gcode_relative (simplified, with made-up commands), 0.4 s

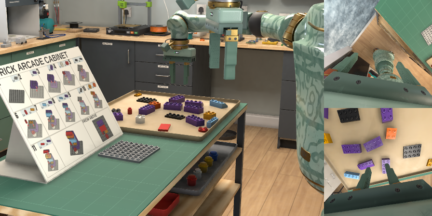R 369 -660 99, -1 1 -100, 83 -56 -1, 40. L 446 216 307, 0 0 -100, 0 -100 0, 110. Base. Camera 725 1259 499, -15 -96 -25, -99 15 1

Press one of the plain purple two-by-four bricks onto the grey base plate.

T1 G91 G1 X-0.8 Y-35.4 Z-27.8 A-0.2 B0.2 C-8.0 S40.0
